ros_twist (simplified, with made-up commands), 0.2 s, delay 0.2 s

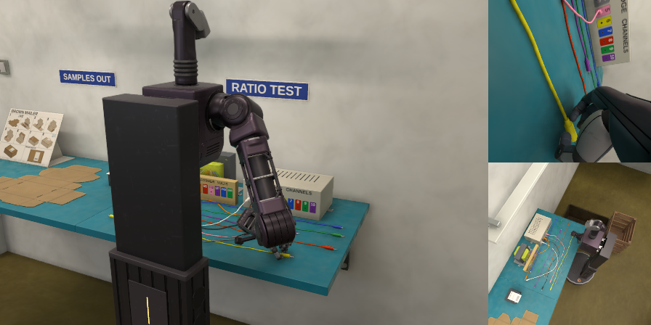R 255 -223 0, 5 -54 -84, 100 8 1, 9, tips 14 24 90, 15 55 91, 5 37 62, -8 34 56, -18 33 51. Base. Camera -935 -717 724, 84 46 -30, 48 -88 0

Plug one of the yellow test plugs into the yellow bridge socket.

twist: {linear: {x: 0.000, y: 0.000, z: 0.000}, angular: {x: 0.00, y: 0.00, z: 0.00}}
gripper: {position: 0.004}
thumb: {thumb_x: 0.002, thumb_y: 0.010, thumb_z: -0.001}
index: {index_x: 0.003, index_y: -0.010, index_z: -0.001}
middle: {middle_x: 0.000, middle_y: 0.000, middle_z: 0.000}
ring: {ring_x: 0.000, ring_y: 0.000, ring_z: 0.000}
little: {little_x: 0.000, little_y: 0.000, little_z: 0.000}
cmd_vel: {linear: {x: 0.000, y: 0.000}, angular: {z: 0.00}}
